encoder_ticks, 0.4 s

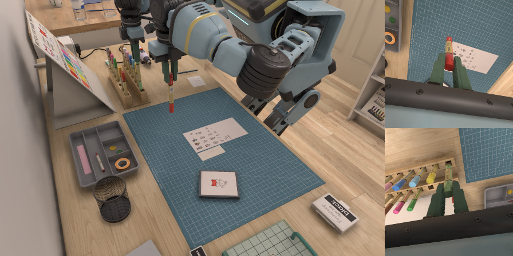R joints 121 11 -77 76 87 -103 56, 562 -29 202, 1 0 -100, -15 99 0, 15. L joints 124 43 -77 106 -83 104 -12, 489 200 227, 0 0 -100, -97 -23 0, 15. Torso joints 361. Base. Camera 661 920 652, -25 -72 -65, -95 32 1
3423,2174,1174,2910,3036,879,2683,15,3460,2533,1174,3257,1105,3233,1916,15,361,0,0,2048

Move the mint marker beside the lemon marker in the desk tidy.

3420,2180,1176,2925,3039,878,2692,0,3460,2532,1174,3257,1105,3233,1916,0,361,0,0,2048
